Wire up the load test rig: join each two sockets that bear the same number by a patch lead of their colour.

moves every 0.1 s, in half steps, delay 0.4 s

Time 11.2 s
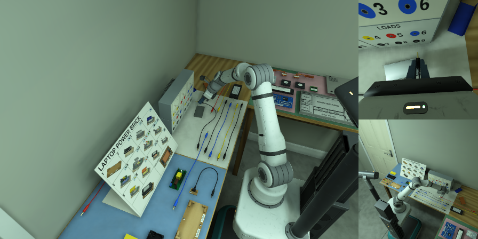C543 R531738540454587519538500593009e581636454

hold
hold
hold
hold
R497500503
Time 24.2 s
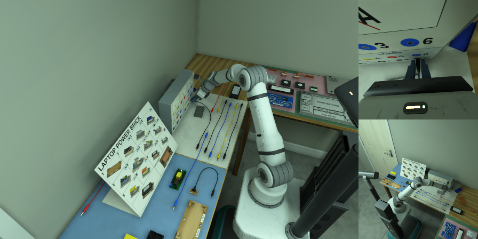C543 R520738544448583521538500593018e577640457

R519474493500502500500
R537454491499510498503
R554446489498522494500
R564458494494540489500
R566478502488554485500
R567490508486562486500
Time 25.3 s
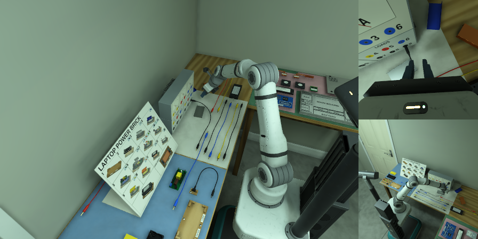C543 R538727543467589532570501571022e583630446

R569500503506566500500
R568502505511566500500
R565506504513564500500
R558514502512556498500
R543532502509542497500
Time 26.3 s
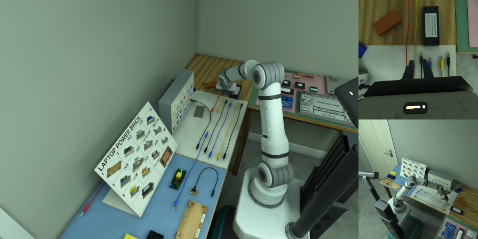C543 R572729546515587546595500468022e585628443

hold
hold
hold
R503510503498500501495
R506520506
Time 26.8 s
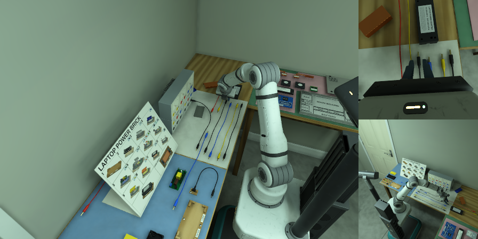C543 R574738546519586547593500462022e584631447

R505528509
R502528506
R501522502
R500512500500500500482
hold
hold
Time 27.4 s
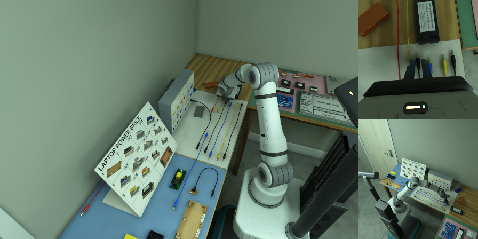C543 R574742547519587546593500462017e584632450

hold
R500498500
R500486500
R497466499500498500500
R487444494498488501500
R473434491494474502500
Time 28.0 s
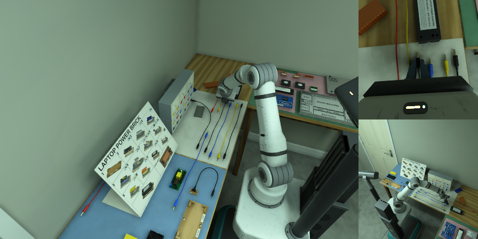C543 R575744547519587546593500462009e583634451

R453450483491456503500
R437476478488440502500
R427492475487432500500
R427494473487432498500
R428494471487432498500
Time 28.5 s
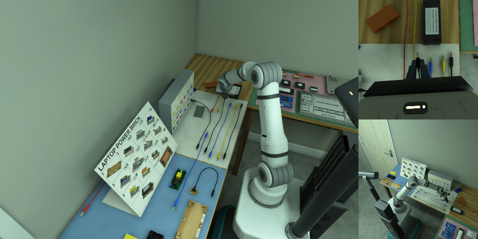C543 R569732545509589545598500480009e585628444

R428494471489430498500
R428498471493430498500
R428500471501430502500
R429502468507432508500
R433504469511434513500
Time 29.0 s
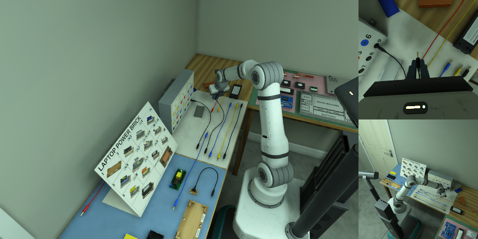C543 R552730538487593535594500534009e584627442

R437508472512438517500
R441514479511446517500
R452530492506466511500
R465542502504486505500
R473534508501496502500
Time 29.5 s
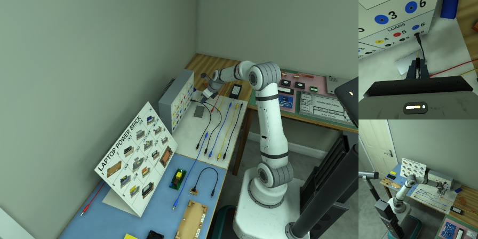C543 R531731529462589523552501585009e581628442

R481516507
R491504503
hold
hold
hold
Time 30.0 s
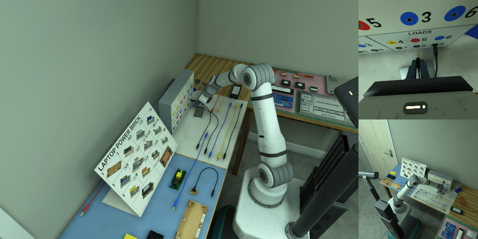C543 R522738529454587518538501593009e578632448

hold
hold
R499500503
R495500504501500502500
R492500503
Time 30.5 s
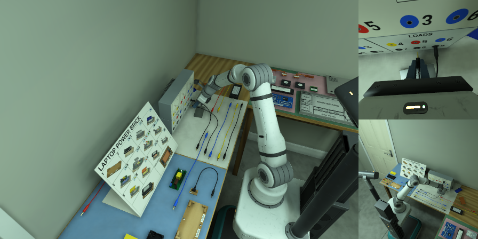C543 R522738529454587518538501593009e577633448

R491498503
R489498504
R489500504
R489500504
R491500503
R491500505
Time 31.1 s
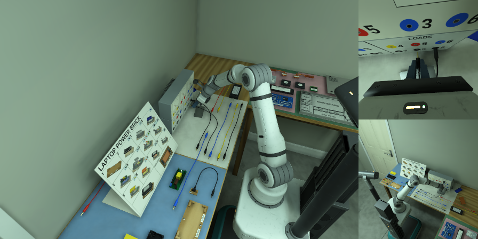C543 R520738530453586519538501593009e577634449

hold
hold
R490498508
R481498511
R475500513
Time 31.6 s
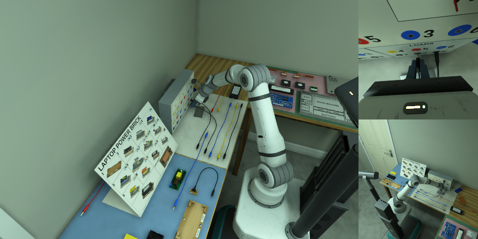C543 R518738531453586518537501593009e576635450

R477500513
R477500513
hold
R491500505
R499500503
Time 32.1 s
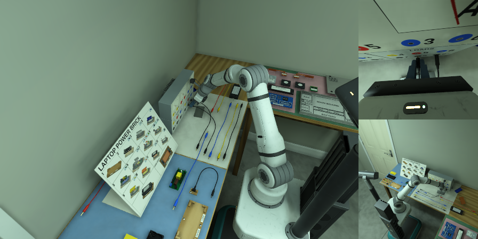C543 R516738531454587518537501593009e574636451

hold
hold
R499498503501500502511
hold
hold
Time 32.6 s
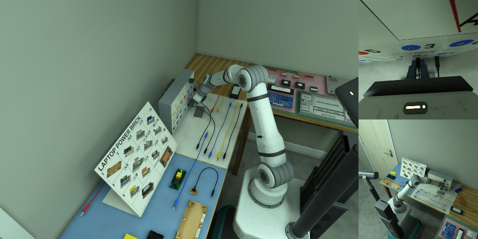C543 R515739532454587518537501593009e574636451

hold
R502498499
R509486497
R519472493499502498500
R540454492499510496500
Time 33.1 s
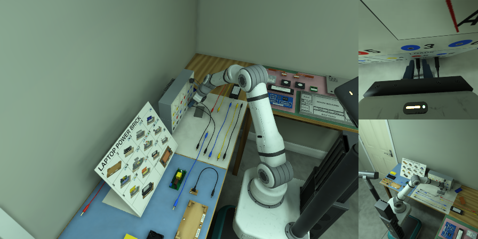C543 R515738532453586518537501593020e574636451

R561446493497520492500
R584456497493538488500
R599476505488554483500
R606490511488564483500
R610494511490566489500
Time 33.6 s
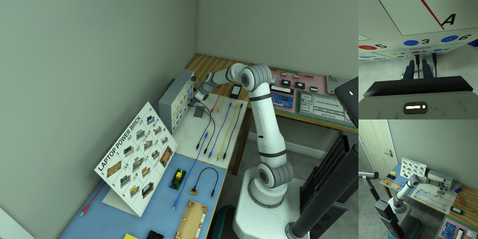C543 R519733531454587519540501592020e577632447

R613494508496566495500
R613496508499568498500
R612500509506568500500
R613502508511566502500
R613502506513566502500
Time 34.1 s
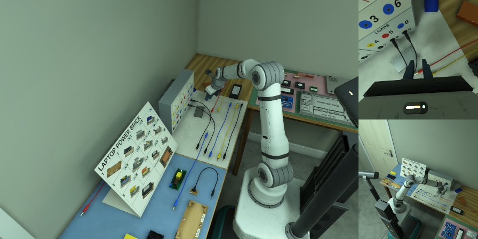C543 R545726533476593528578501563020e585626439

R612502504513566500500
R606506506512562498500
R596512506511556496500
R569530503509542497500
R539548503506526498500
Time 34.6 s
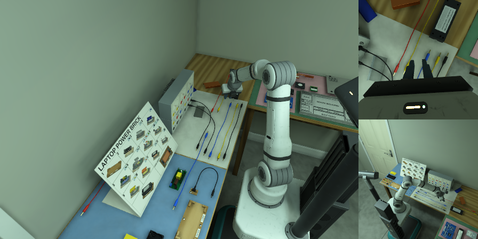C543 R575726535497591542600501506020e592622433

R518550502
R506540500499504498500
R502522499
hold
R500500500
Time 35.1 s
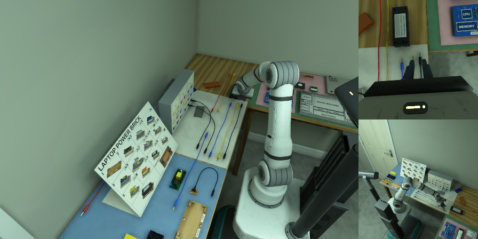C543 R596732536517587547593501464020e595623436

hold
hold
hold
R501510504500500500497
R503522508
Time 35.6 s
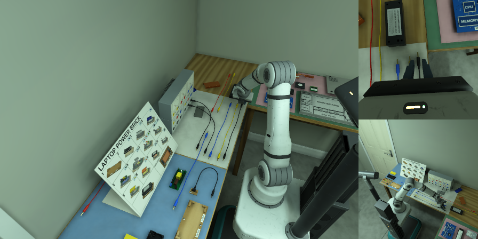C543 R597737536519587546593500462020e594625439

R503532509
R502530506
R501520502
R500512500503500501483
hold
R500502500500500500500
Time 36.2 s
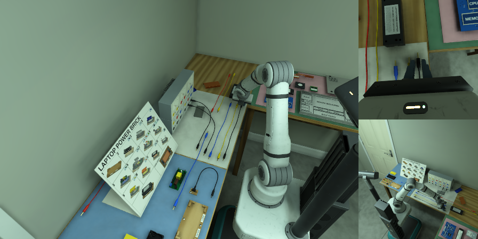C543 R597742537519587546593500462017e594627443

hold
R500500500
R499484498
R495464498498496501500
R479442495494488502500
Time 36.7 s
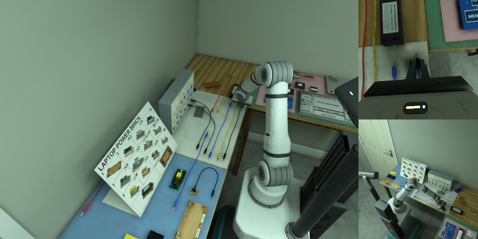C543 R598744538519586547593500462009e594628444

R458434490487476505500
R428454483476458504500
R405480477470442504500
R391494473469436503500
R385494471471434502500
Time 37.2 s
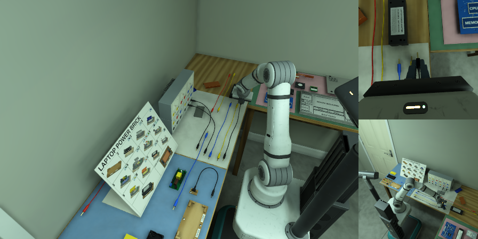C543 R595736537515588545595500468009e594625440

R382496468480430499500
R380500469490428497500
R381500464503428501500
R383500465512430509500
R390502465517432517500
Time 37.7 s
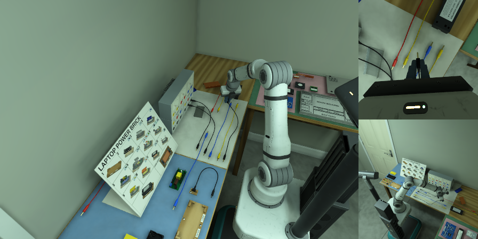C543 R565730529494597523596500527009e588625438

R393504468521434522500
R400506470520440525500
R410512473515448524500
R432528488509466518500
R455544504503484509500
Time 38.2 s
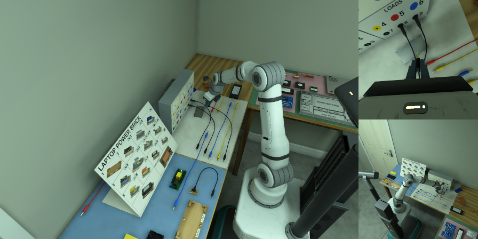C543 R538730520474594522566500575009e583624436

R471538508501494504500
R479520507
hold
hold
hold
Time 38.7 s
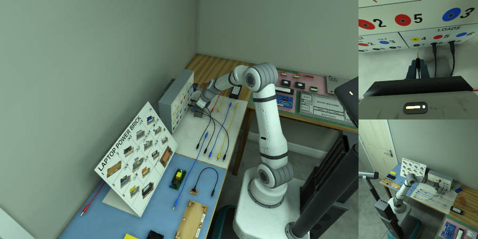C543 R519737517454587519538500593009e578627439

R500500500
hold
hold
hold
R498500501
R496500501
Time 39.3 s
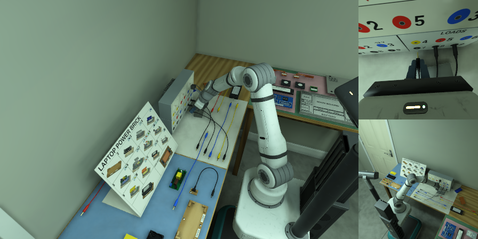C543 R517739518453586519538500593009e576629441

R492498503
R492498503
R493500505
R491500505
R491500503
R492498503
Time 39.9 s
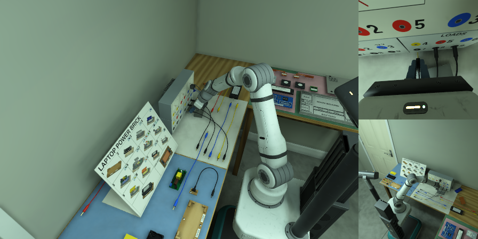C543 R516738518453586519538500593009e576629442

R492498503
R493500505
R493500505
hold
hold
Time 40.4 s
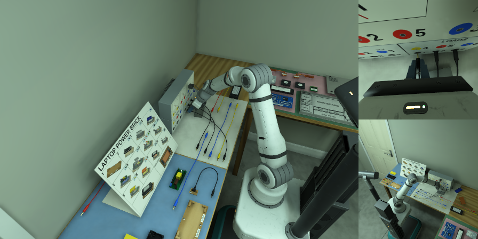C543 R514738519453586519538500593009e574630442

hold
R491500505
R484500508
R478500510
R478500510
R482500509
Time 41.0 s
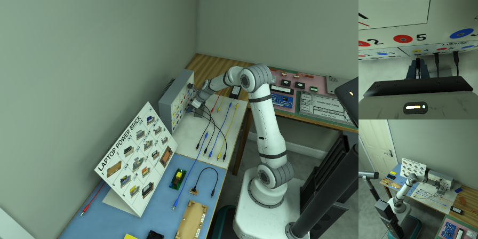C543 R512738519453587519537500593009e574631443

R486500507
R491500505
R497500503
R499500503
hold
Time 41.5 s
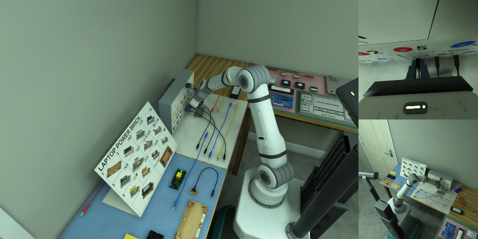C543 R510738520454587518538500593009e572632444

hold
R499500503500500500510
hold
hold
hold
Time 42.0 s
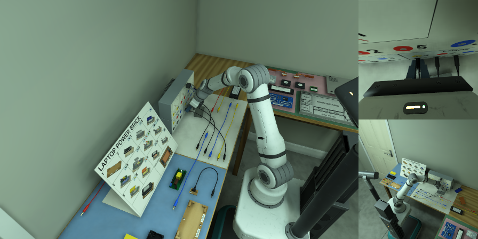C543 R510738520454587519537500593009e573631444

R505490496
R512476493
R527460492500490500500
R547450494500474500500
R558456501500456500503
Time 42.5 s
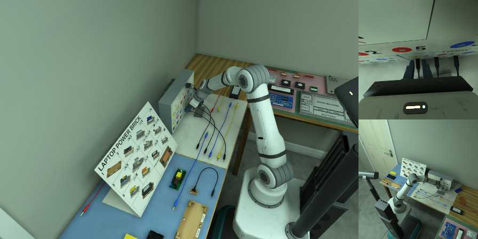C543 R510738520454587518537500593019e572632444

R557474505500440500500
R553492511500432500500
R553498513499430498500
R556498514499430498500
R556496514498428501500
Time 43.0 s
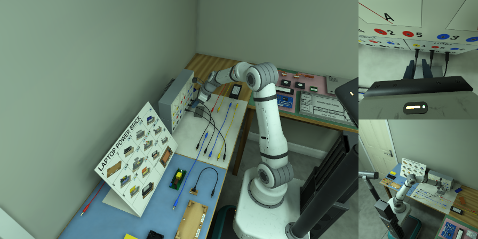C543 R520728519450587508515500599019e579628441

R555496512498428501500
R555496512500430500500
R555498512500430500500
R556500514499432498500
R547514513499442498500
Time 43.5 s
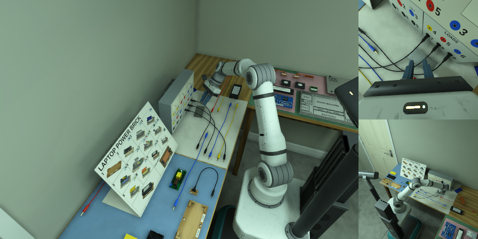C543 R535727523456586475451500587022e583636454

R533536509500458500500
R521550505500474500500
R509548501500488500500
R502532499
R500514500
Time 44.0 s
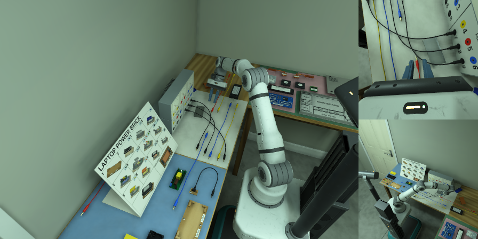C543 R549729527478587455411500545022e583647466

hold
hold
hold
hold
R496512495500502500500
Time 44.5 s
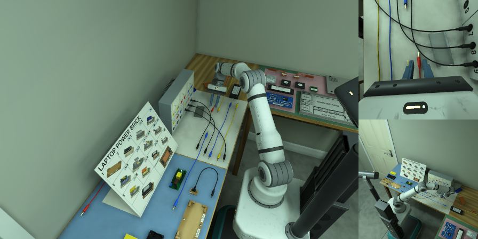C543 R551737527481587454407500538022e582652470

R493524492
R493530492500502500500
R496530495
R499522498
R500512500500500500477
hold
R500504500
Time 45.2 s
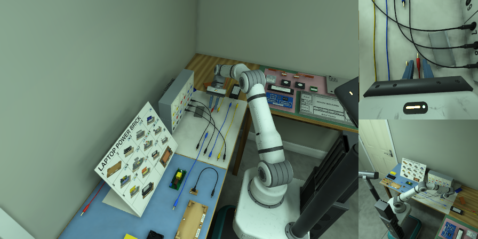C543 R549741526481587454408500539022e581653470

hold
hold
hold
R504502499
R504490499
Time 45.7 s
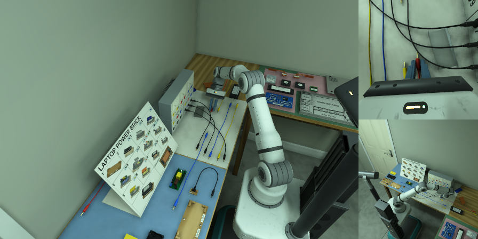C543 R549744526480587454408500539010e581654471

R503470497500502500500
R497442497500512500500
R492426495500524500500
R484436491500542500500
R480454486500556500500
R478466487500564500500
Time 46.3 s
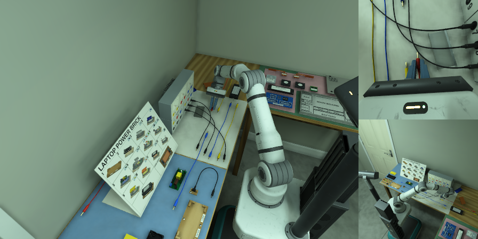C543 R549740525480587454409500541009e581653470

R477470489500566500500
R475472490501568502500
R475474490501568502500
R471478498500566500500
R464484507500566500500
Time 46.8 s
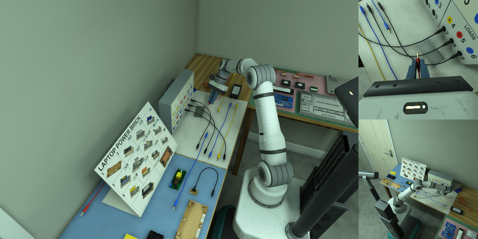C543 R544726522460587471441500581009e586637456

R456492518500566500500
R451496524500566500500
R450502526500562500500
R454510525500554500500
R462528518500534500500
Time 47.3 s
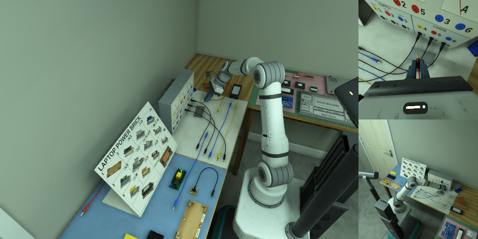C543 R535721523450587500499500600009e586628443

R471540513500514500500
R478534510
R484516508
R491504503
hold
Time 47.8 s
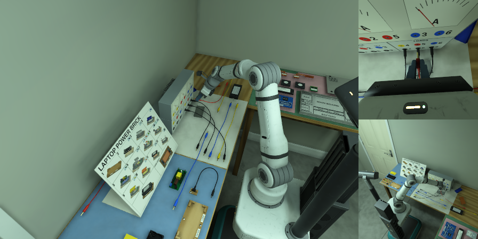C543 R524726528454587518537500593009e580628442

hold
hold
hold
R498500501
R494498502501502502500
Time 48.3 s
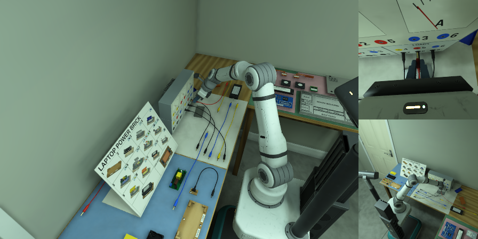C543 R521728529454587518537500593009e579630444

R492498503
R492498503
R491500505
R491500503
R491500503
R492498503
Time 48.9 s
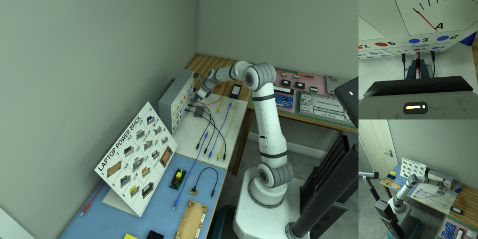C543 R520728530453586519538500592009e578630444

R492500503
R492500503
R493500505
hold
hold
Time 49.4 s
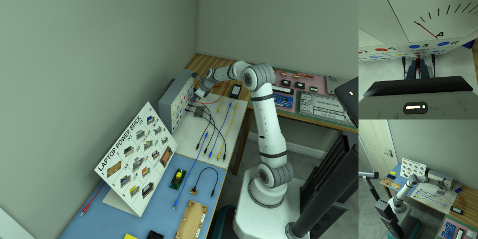C543 R518728531453586519538500592009e578631445

hold
R489500506
R482500509
R478500510
R476500511
R478500510
